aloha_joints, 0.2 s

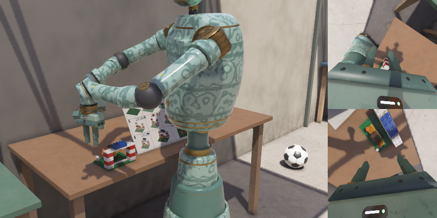R joints 66 26 -84 91 98 -102 -90, 441 -105 201, -1 0 -100, -13 99 1, 80. L joints 60 20 -71 79 94 -110 -49, 487 107 201, 0 1 -100, 67 -74 -1, 34. Torso joints 458. Base. Camera 523 1390 692, -24 -93 -28, -97 25 -1
[1.045, 0.348, -1.237, 1.378, 1.646, -1.928, -0.848, 0.31, 1.144, 0.458, -1.463, 1.596, 1.711, -1.781, -1.579, 0.72, 0.458, 0.000, 0.000, 0.000]

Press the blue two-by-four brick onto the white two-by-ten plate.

[1.045, 0.348, -1.237, 1.378, 1.646, -1.928, -0.849, 0.31, 1.162, 0.451, -1.449, 1.536, 1.732, -1.781, -1.557, 0.72, 0.458, 0.000, 0.000, 0.000]
